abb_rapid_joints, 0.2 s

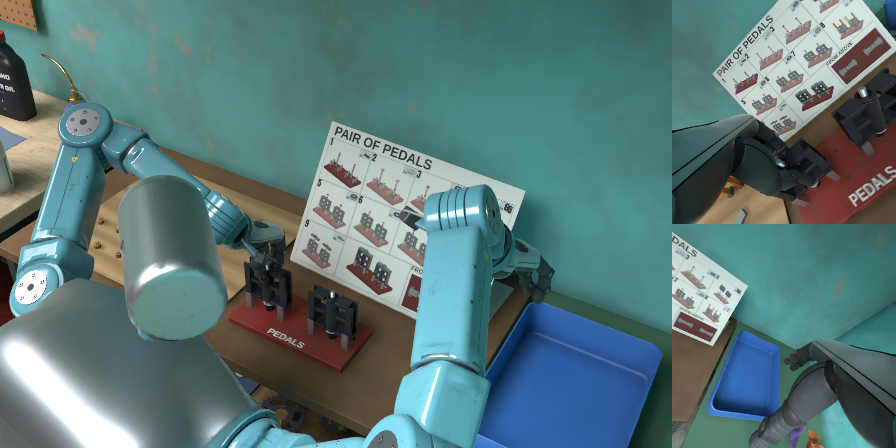R joints 26 134 26 106 120 -80 44, 422 -340 361, 0 0 -100, 97 -26 0, 96, tips 15 -12 123, 21 106 124, 4 106 125. L joints 135 40 -108 134 71 -85 105, 471 146 111, 4 1 -100, -98 -18 -4, 15, tips 16 -32 124, 21 -62 125, 4 -63 125. Torso joints 188. Base. Camera -293 -671 1067, 61 52 -60, 66 -75 1
T_ROB_R: MoveAbsJ [25.9,134.2,25.8,106.3,119.8,-79.7,44.4], vmax, fine, tool0;
T_ROB_R: g_MoveTo 96.0;
T_ROB_R: Set_thumb [15.0,-12.1,123.1];
T_ROB_R: Set_index [21.2,105.6,124.2];
T_ROB_R: Set_middle [4.0,106.3,125.3];
T_ROB_L: MoveAbsJ [135.1,39.7,-107.5,134.1,70.8,-84.9,105.4], vmax, fine, tool0;
T_ROB_L: g_MoveTo 15.4;
T_ROB_L: Set_thumb [15.7,-31.8,124.0];
T_ROB_L: Set_index [20.7,-61.5,125.2];
T_ROB_L: Set_middle [3.9,-63.0,124.8];
Set_torso [188.4];
Set_base [0.0,0.0,0.0];

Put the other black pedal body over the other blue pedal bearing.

T_ROB_R: Set_thumb [15.0,-12.0,123.1];
T_ROB_L: MoveAbsJ [134.5,40.0,-106.8,131.2,74.5,-83.9,102.2], vmax, fine, tool0;
T_ROB_L: g_MoveTo 0.5;
T_ROB_L: Set_thumb [18.5,-47.2,119.1];
T_ROB_L: Set_index [19.9,-50.6,121.4];
T_ROB_L: Set_middle [3.9,-57.4,122.9];
